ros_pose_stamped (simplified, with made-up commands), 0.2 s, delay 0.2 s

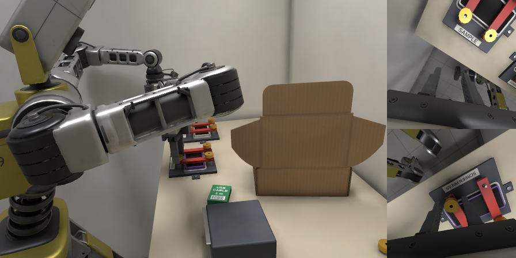R 347 59 50, 0 0 -100, 61 79 0, 42. L 388 351 111, 0 0 -100, -3 -100 0, 42. Base. Camera 110 -674 423, 35 87 -35, 91 -40 -9
right_pose: {position: {x: 0.3474, y: 0.0595, z: 0.0505}, orientation: {x: 0.324, y: 0.946, z: -0.001, w: 0.002}}
right_gripper: {position: 0.0416}
left_pose: {position: {x: 0.3878, y: 0.3509, z: 0.1113}, orientation: {x: 1.000, y: -0.014, z: 0.002, w: 0.001}}
left_gripper: {position: 0.0423}
base: {forward: 0.0000, left: 0.0000, turn_left: 0.000}

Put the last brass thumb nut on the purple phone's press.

right_pose: {position: {x: 0.3477, y: 0.0593, z: 0.0506}, orientation: {x: -0.152, y: 0.988, z: 0.000, w: 0.002}}
left_pose: {position: {x: 0.3879, y: 0.3509, z: 0.1117}, orientation: {x: 1.000, y: -0.014, z: 0.002, w: 0.001}}
base: {forward: 0.0001, left: -0.0001, turn_left: 0.000}
